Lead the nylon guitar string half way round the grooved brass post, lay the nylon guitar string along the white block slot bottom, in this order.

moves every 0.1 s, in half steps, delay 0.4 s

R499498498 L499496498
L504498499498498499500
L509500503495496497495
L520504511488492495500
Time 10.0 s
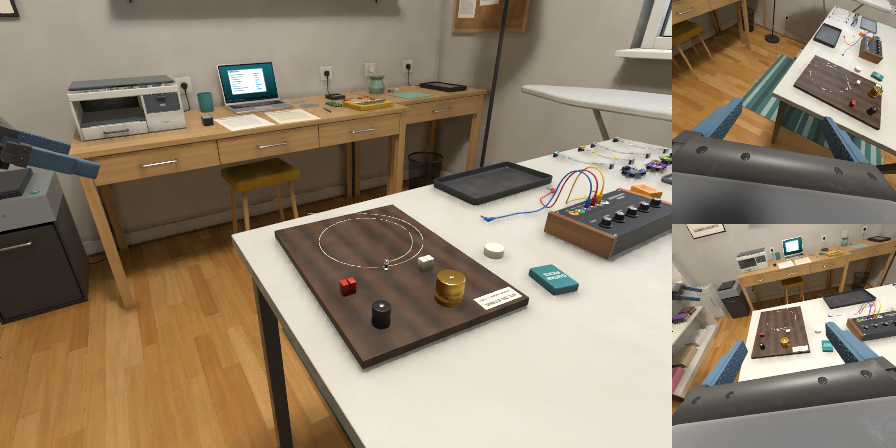C527 R575516312458530585589495546110e586590179 L413542377558551564572504431110e262525303

L531506518481488493495
L539510524476482491500
L544512526474480489496
L546512526471480488500
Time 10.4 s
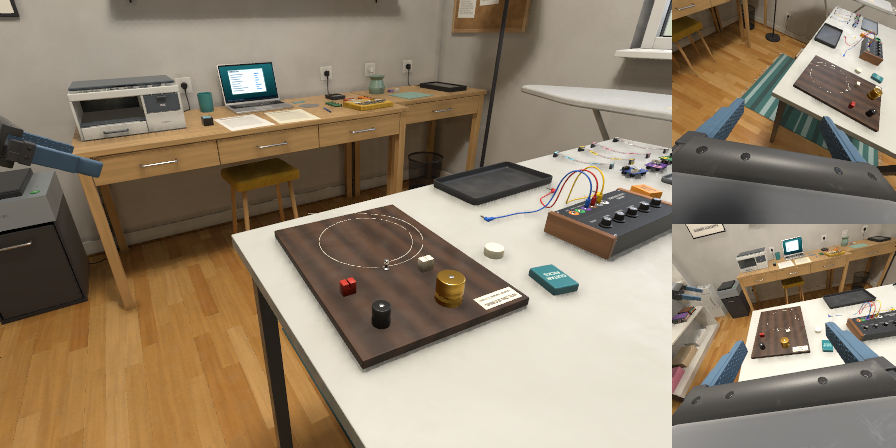C527 R575516312458531585589495546110e587590179 L414542378557552563574501432105e263527304

L546512526471478488495
L546512528472478490500
L547512525472478490495
L547512525472476490500
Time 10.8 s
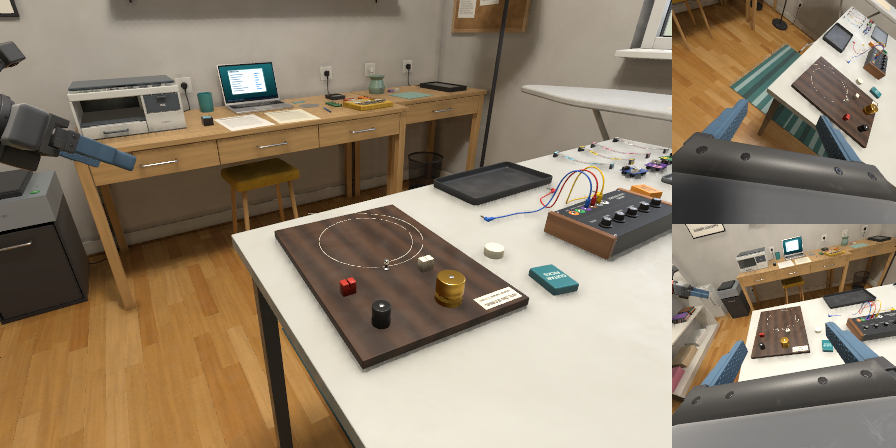C527 R575516312457531585589495546110e587590179 L422545384554559560581485443096e273536314

L546512528474474491496
L544512528474474491500
L546514528474474491495
L546512526474474491500
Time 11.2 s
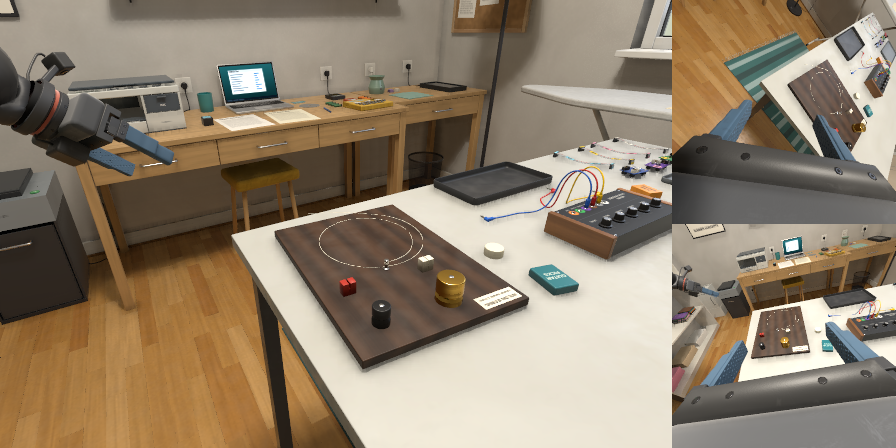C527 R575516312457531585589495546110e587590179 L432548389549567555587468461086e287546324

L546514526474474491496
L544512526477474492500
L544512526477472492495
L543512525477472492500
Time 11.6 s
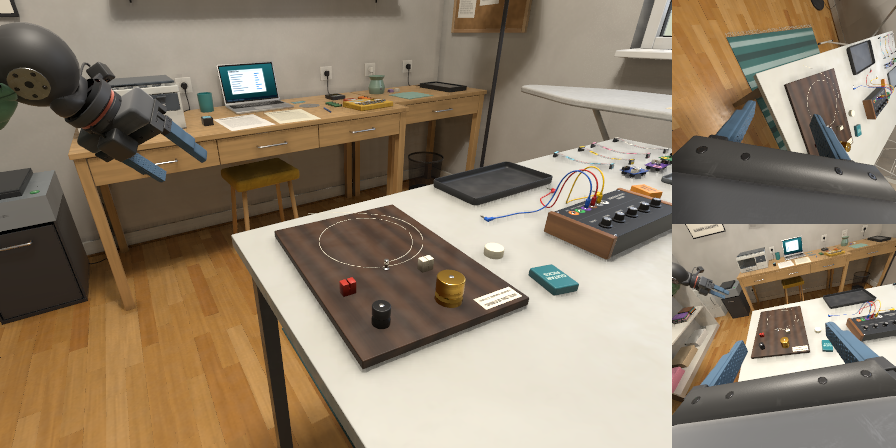C527 R575516312457531585589495546110e587590179 L442551395544574550589457485077e302553332

L543514525477470494495
L546512526478470496500
L546512526478470496496
L546514526477470494500
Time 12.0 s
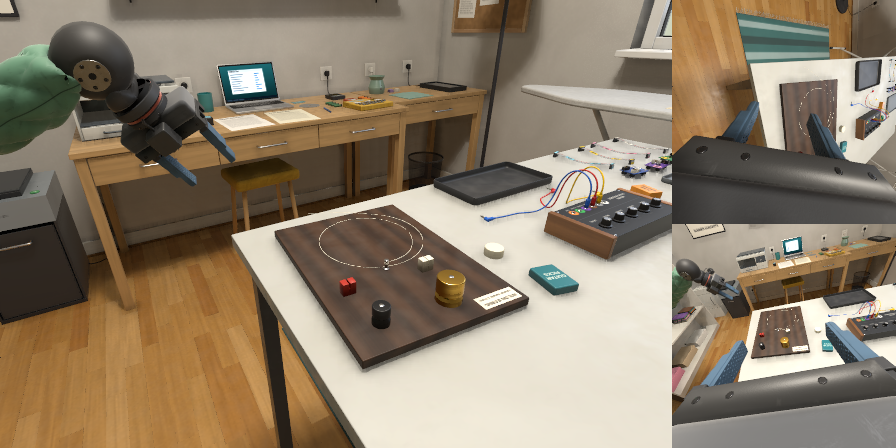C527 R575516312457531585589495546110e587590179 L451555401539580545587452510068e317557338

L544512526478470496495
L543512525480470496500
L543512525480468498496
L543514525480468498500
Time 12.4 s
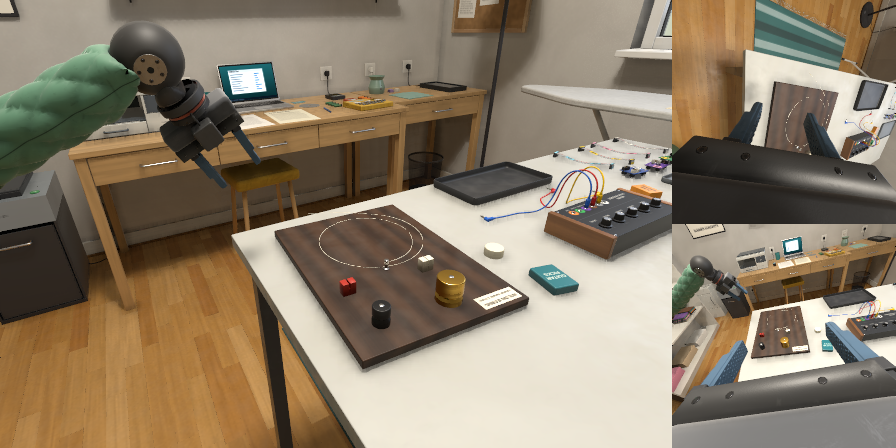C527 R575516312457531585589495546110e587590179 L461558407533586538581453536059e333560343

L543510525483468499495
L543512525483466499500
L543512525483466499495
L542512523482468501500
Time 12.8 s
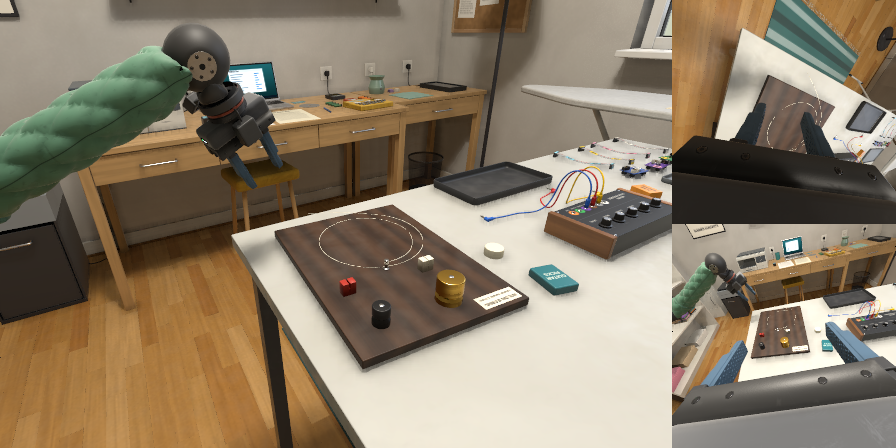C527 R575516311457531585589495546110e587590179 L470561412528591531569459559050e348561346

L545514524482468501496
L542516523484466501500
L540518521486466502497
L537524518487466504500
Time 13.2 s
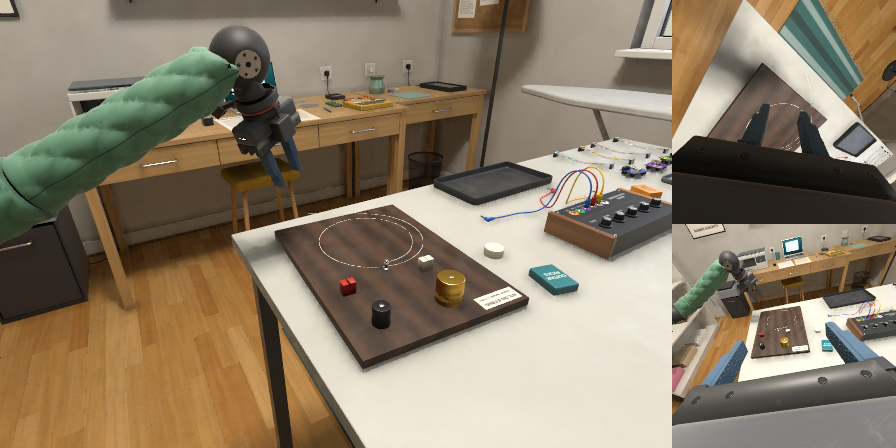C527 R575516311457531585589495546110e587590179 L480565418521594525552467579040e363561348

L537530518487464504496
L535532519489464504500
L535532519489464505496
L533532519487464506500
